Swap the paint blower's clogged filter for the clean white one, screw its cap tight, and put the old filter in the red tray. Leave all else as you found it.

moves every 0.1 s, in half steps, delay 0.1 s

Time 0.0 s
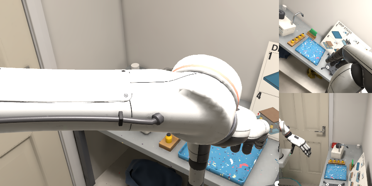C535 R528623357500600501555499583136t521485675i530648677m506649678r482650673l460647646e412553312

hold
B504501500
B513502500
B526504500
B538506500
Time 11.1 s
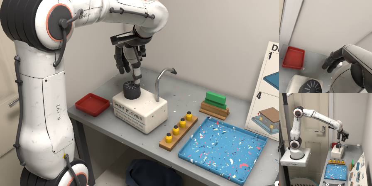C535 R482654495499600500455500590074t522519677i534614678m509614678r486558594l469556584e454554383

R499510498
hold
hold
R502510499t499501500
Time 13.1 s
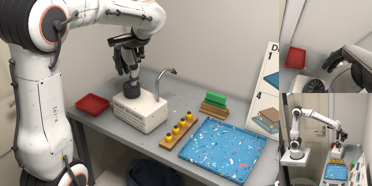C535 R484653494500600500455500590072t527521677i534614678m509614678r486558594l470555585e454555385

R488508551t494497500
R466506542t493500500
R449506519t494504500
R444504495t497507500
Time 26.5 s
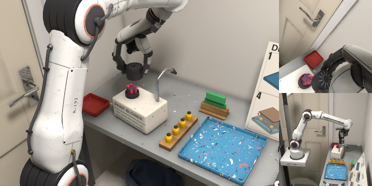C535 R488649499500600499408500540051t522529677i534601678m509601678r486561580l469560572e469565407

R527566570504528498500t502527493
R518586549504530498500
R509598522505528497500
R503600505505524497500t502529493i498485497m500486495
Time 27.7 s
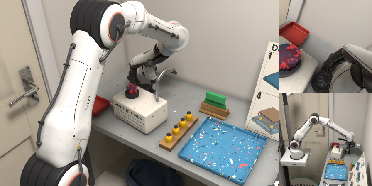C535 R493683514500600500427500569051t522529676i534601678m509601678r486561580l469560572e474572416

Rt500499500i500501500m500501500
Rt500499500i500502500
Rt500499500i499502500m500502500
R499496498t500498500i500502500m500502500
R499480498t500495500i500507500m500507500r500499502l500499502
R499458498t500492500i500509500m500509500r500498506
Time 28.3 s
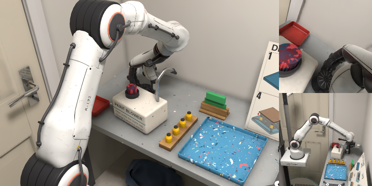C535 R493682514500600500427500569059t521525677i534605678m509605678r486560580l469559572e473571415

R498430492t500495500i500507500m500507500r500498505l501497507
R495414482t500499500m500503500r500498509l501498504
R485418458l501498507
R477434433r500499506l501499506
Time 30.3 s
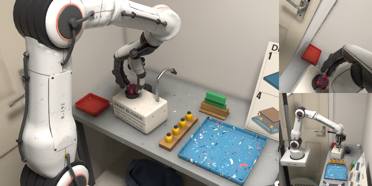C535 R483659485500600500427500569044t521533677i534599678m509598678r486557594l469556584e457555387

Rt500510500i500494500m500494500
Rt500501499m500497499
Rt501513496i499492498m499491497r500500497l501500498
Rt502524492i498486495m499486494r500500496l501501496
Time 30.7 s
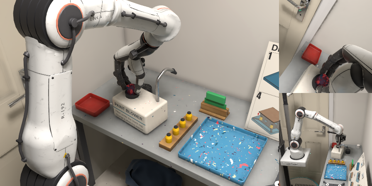C535 R483659485500600500427500569030t521539676i534591678m509591678r486557593l470556584e458556387

Rt502520494i498490496m499490496r500500496
Rt501518496i498491497m500490497r500500496l501501496
R501496497t501517496m500491497r500500496l501501497
R501484497t501518496i498490498m500490497r500500496l501501497
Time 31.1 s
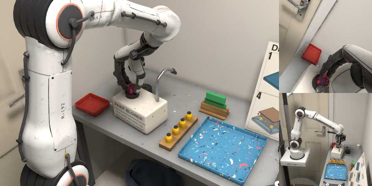C535 R483659485500600500427500569028t522540676i534590677m509590678r486557588l470557579e457555387

R498470501r500501496l500501497
R489458510t501517496i499491498m500491497r500501496l500501497
R478456523t501515496i499492498m500492497r499501496l500501497
R460482545t501513497i499493498m500493498r499501496l500501497
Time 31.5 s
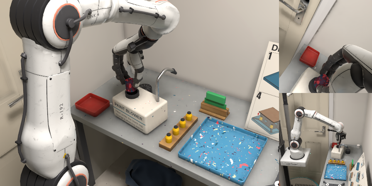C535 R482653487500600500427500569028t522540676i534589678m509590678r486558584l470558576e456555386

R444512562t501512497i499494498m500494498l500501497
R439532569r500502498
R440538567t501513497
R445552560t501514496i499493498m500493497r500502499
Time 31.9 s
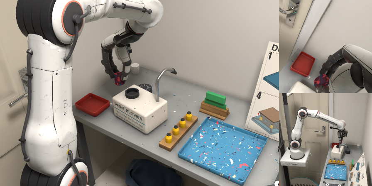C535 R468657502500600498427501568028t522540676i534590678m509590678r486560580l469559572e457557395

R453566549t501515496m500492497r499502499
R470578533
R481584519t501516496i498492498
R492572506
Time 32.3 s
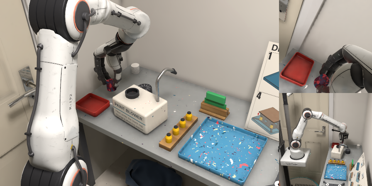C535 R461671510500600498427501568028t522540676i534589678m509590678r485561579l469559572e458561403

R497554499
R501536497
R501520497
R500508496
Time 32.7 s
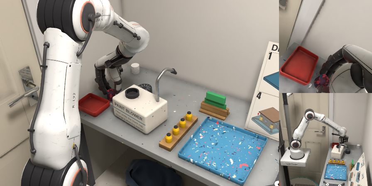C535 R461682511500600499427500569028t522540676i534589678m509590678r485561579l469559572e459564409

R500504496t500514497i499493498
Rt501516496i499492498
hold
Rt500512497i499494498m500494498
R500502496t500504499i499498499m500498499
Rt500499500i500501500m500501500
Rt500499500i500502500
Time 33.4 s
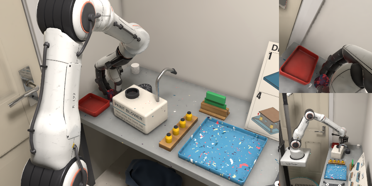C535 R461682511500600500427500569030t521539676i534590678m509590678r485561579l469559572e459563409

R501500497t500498500i500502500m500502500
Rt500498500i500502500m500502500
R501494497t500495500i500507500m500508500r500499502l500499502
R500478496t500490500i500512500m500513500
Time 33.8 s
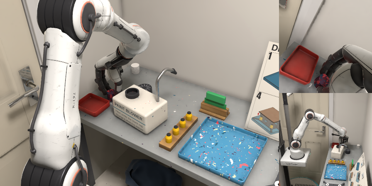C535 R461682511500600500427500569036t521536676i534593678m509594678r485561580l469559572e459564409

R503458501502498499500t500485500i500517500m500516500r500497508l501497507
R511448521506490495500t500489500m500512500r500498506l501498504
R524454546511482490500t500495500r501496507l501498508
R534476570512478489500r501498505
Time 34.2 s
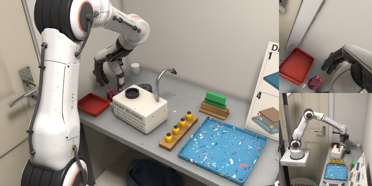C535 R463673516504600505422500563066t521522676i534610678m509610678r486557587l469556579e459563409

R542496586513478491500l501499506
R546506593513480491500r500500503
R547506593514480493500r499501502
R547506591516480492500r499501502
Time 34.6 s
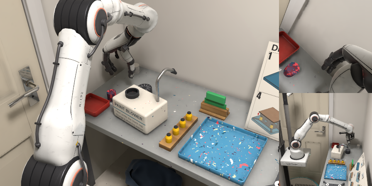C535 R473673537508599515413500549066t521523676i534610678m509610678r486556592l470555585e465575424

R547506591516482492500
R542506582517484494500r500501501
R536506567515486494500
R526502547512490496500
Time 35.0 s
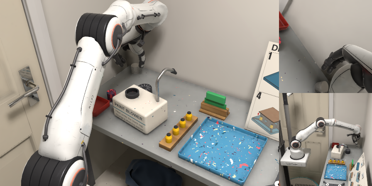C535 R481675554510596524408500539066t521523676i534610678m509610678r486557593l470555585e470587434

R516500530508494498500
R507498514
hold
R501496497
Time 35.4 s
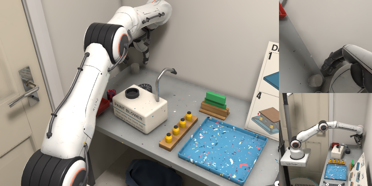C535 R484675560511595528406500535066t521523676i534610678m509610678r486557593l470555585e473595440

hold
R501500497t500503500i499497500m500497500
R498514496t500508500i499492500m500492500
R494530496t500512500i500488500m500488500
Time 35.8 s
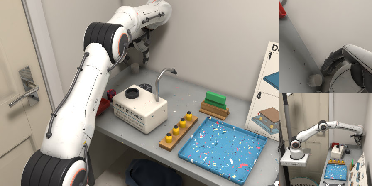C535 R484676560511595529406500535060t521525676i533607678m509607678r486557593l470555585e473595440

R494532496t500511500i500488500m500488500
R498524496t500510500i500488500m500488500
R501510497t500509500i500494500m500495500
Rt500508500i500495500m500495500
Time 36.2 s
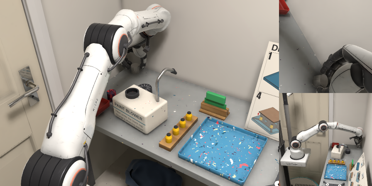C535 R483682560511595529406500535035t521537677i534594678m509594678r486557593l470555585e473596440

Rt500498500i500496500m500496500
Rt501509497i499493498m500493497r500500498l500500498
Rt502522493i498488496m499489495r500500496l501500496
Rt503529491i498488496m499489495r500500496
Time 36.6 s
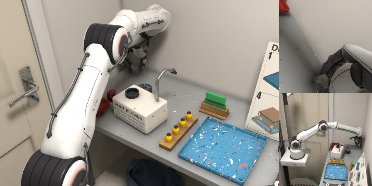C535 R483682560511595529406500535029t521540676i533590677m509590677r486557592l470555583e473596440

Rt503526492m499490496r500500496l501501496
Rt503527492i498487496m500488496r500500496l501501496
R501494497r500501496
R500476496t503526492m500489496r500501496l501501497
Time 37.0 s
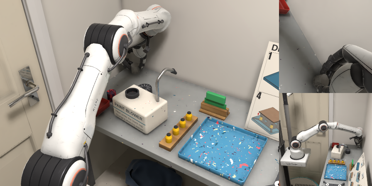C535 R483682560511595529406500535028t521541676i533590678m509590677r486557587l470556579e473596440

R500456487500504500500t503525493r500501496l500501497
R500444457500510500500t502523493i499488497m499490496r499501496l500501497
R500446426500512500500i499489497r499501496l500501497
R498450404500514500500t502522494l500501497
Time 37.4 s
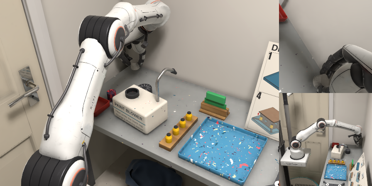C535 R483672552513595529409500541028t521541676i534590678m509590677r486558582l470558574e470583431

R498458395500514500500t502521494m500491497r500502498l500501498
R500460394498514501500t502520495i498490497l500501499
R498462395498512501500t502519495r500502499
R498462395498512501500m500492497r499502499
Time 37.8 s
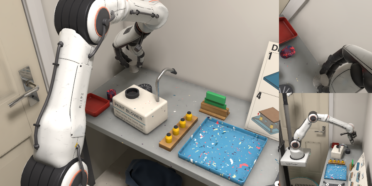C535 R483663529516595528414499550028t521541676i534590678m509590678r486560580l469559572e464565410

R500462394496512500500
R500462394496514500500t502518495i499491497
R499464397496514500500
R498462395496514502500
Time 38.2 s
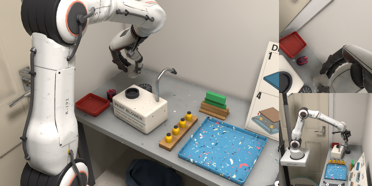C535 R483656510518595527418499558028t521541676i534590678m509590677r485561579l469559572e458557394

R500464399496512502500
R499478406496512500500
R500496421496514500500
R500514453496510500500
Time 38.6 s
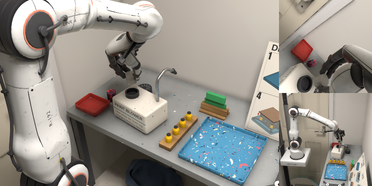C535 R483650487521595525426499567028t521541676i534590678m509590677r485561579l469559572e446553370

R501522484496504500500
R502522499
R502514499
hold
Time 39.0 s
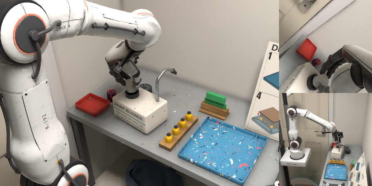C535 R483655485521595523427500568028t521541676i534590678m509590677r485561579l469559572e446553370

hold
R500498500
hold
hold
hold
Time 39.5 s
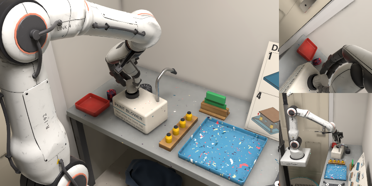C535 R483655485521595522427500568028t521541676i534590678m509590677r485561579l469559572e446553370

hold
R502502499
R502504499t503519495i498490497
R499508498
R499508498
R499508498
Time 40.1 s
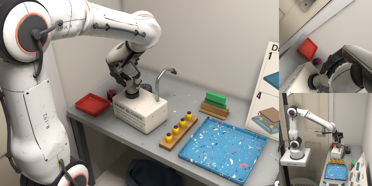C535 R483656485521595522427500568028t521541676i534590678m509590677r485561579l469559572e446553371

R502508499
R502510499
R501510497
R499510498
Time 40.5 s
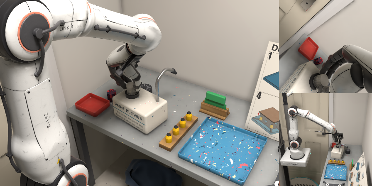C535 R483659485521595522427500568028t522541676i534590678m509590677r485561579l469559572e447553372

R499508498
R499508498
R501498497
hold
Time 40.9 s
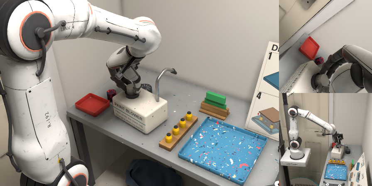C535 R483660485521595523427500568028t521541676i534590677m509590677r485561579l469559572e447553372

hold
hold
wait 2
R499500498t502516496i498492498m500493498
R499502498t501507498i499496499m500497499
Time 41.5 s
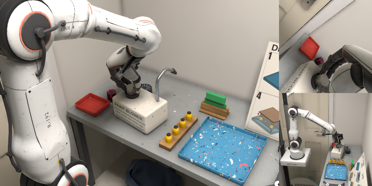C535 R483660485521595522427500568028t522541676i534590678m509590677r485561579l469559572e447553372

Rt500499500i500501500m500501500
Rt500499500
Rt500499500i500502500m500502500
R502496499t500498500i500502500m500502500
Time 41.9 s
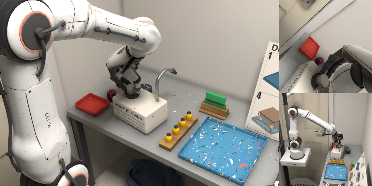C535 R483660485521595522427500568032t521538676i534592678m509592678r485561579l469559572e447553372

R502476499t500496500i500505500m500505500r500500501l500500501
R501458502t500490500i500511500m500511500r500499502l500500504
R509456522494502505500t500486500i500515500m500516500r500497509l501497507
R519472546487502514500t500483500i500518500m500518500r500498506l501498505
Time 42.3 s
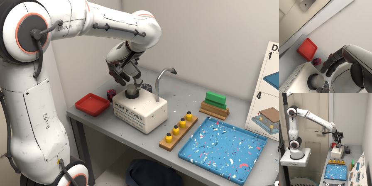C535 R483653487520596521427500569052t521529676i534603678m509603678r486559583l469559576e447553372

R530510568483500515500t500482500i500518500m500518500r501496506l501497507
R535544581485500514500t500486500i500514500m500514500r500498505l501499505
R534560588485500514500l501498504
R531558583487500514500r500500503l501500502
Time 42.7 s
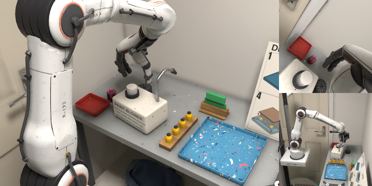C535 R489658500510599510427500569087t521512676i534621678m509621678r486556590l469556583e458556389

R527558565490500512500r500501502l501500501
R520556544494502510500r500501502
R512546523496502506500r500501502l500500501
R504530507499500503500
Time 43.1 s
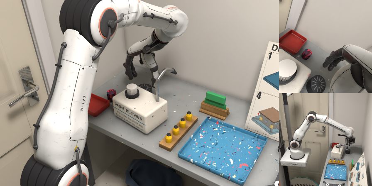C535 R493672513500600500427500569091t521510676i534622678m509622678r486557593l470556584e471568412

R500512500
hold
R501498497
hold
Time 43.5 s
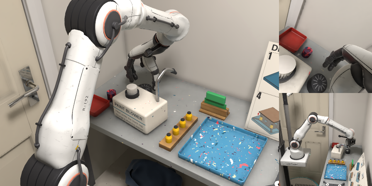C535 R493674514500600500427500568091t521510676i534622678m509622678r486557594l470555585e472569413

R501502497t500504500i500496500m500497500
R502520499t500510500i500491500m500492500
R500540500t500513500i500487500m500488500
R499544498t500512500i500488500m500488500
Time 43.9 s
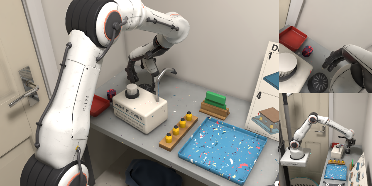C535 R494678514500600500427500568075t521518676i534614678m509615678r486557594l470555585e473570414

R499534498t500510500i500488500m500488500
R501516497t500509500i500488500m500488500
Rt500509500i500496500m500490500
Rt500497500i500501500m500495500
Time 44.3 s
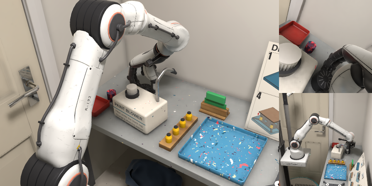C535 R494683514500600500427500568054t521527677i534602678m509602678r486557594l470555585e474572416

Rt501505499i499497499m500498499l501500499
Rt502519496i499489498m499492497r500500496l501501497
Rt503534492i498483497m499486495l501501496
Rt503536491i498483496m499484494r500500496
Rt503536491i498481496m500483494r500500496l501501496
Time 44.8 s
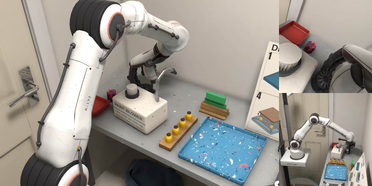C535 R494683514500600500427500568051t522529676i534602678m509601678r486557591l470556582e474572416

R499496498r500500496
R499480498500502500500r500501496l500501497
R499460498500504500500r500501496l500500497
R500434496500510500500t502534492m499484495r500501496l500501497
